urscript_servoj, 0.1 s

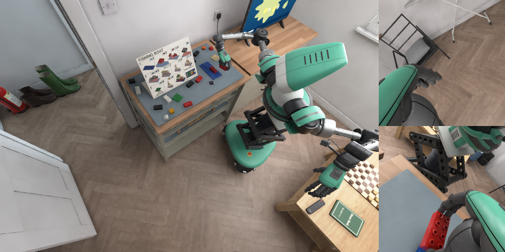R joints 93 108 -74 108 129 -110 -113, 285 -453 96, 0 0 -100, -49 87 0, 59, tips 15 10 124, 24 83 125, 7 84 125, -10 42 57, -22 42 51. L joints 95 145 -43 131 104 -83 33, 244 500 265, 0 1 -100, -77 -64 0, 96, tips 15 12 123, 21 -106 124, 4 -106 125, -13 -107 122, -28 -104 102. Torso joints 145. Base. Camera 865 476 1054, -16 -44 -88, -96 26 4
servoj([1.6262, 1.8904, -1.2982, 1.8782, 2.2488, -1.9161, -1.9640]) # right
rq_move(98) # right
set_thumb([0.015, 0.010, 0.124]) # right
set_index([0.024, 0.083, 0.125]) # right
set_middle([0.007, 0.084, 0.125]) # right
set_ring([-0.010, 0.042, 0.057]) # right
set_little([-0.022, 0.042, 0.051]) # right
servoj([1.6575, 2.5305, -0.7435, 2.2812, 1.8222, -1.4513, 0.5797]) # left
rq_move(0) # left
set_thumb([0.015, 0.012, 0.123]) # left
set_index([0.021, -0.106, 0.124]) # left
set_middle([0.004, -0.106, 0.125]) # left
set_ring([-0.013, -0.107, 0.122]) # left
set_little([-0.028, -0.104, 0.102]) # left
set_torso([0.145])
set_base([0.000, 0.000, 0.0000])

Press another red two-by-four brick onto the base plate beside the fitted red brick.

servoj([1.6069, 1.7302, -1.2585, 1.6691, 2.2222, -1.9228, -1.9163]) # right
rq_move(137) # right
set_thumb([0.016, 0.023, 0.123]) # right
set_index([0.023, 0.076, 0.125]) # right
set_middle([0.007, 0.078, 0.124]) # right
set_ring([-0.010, 0.042, 0.056]) # right
set_little([-0.021, 0.042, 0.051]) # right
servoj([1.6582, 2.5312, -0.7437, 2.2809, 1.8224, -1.4516, 0.5786]) # left
set_base([0.000, 0.000, -0.0001])
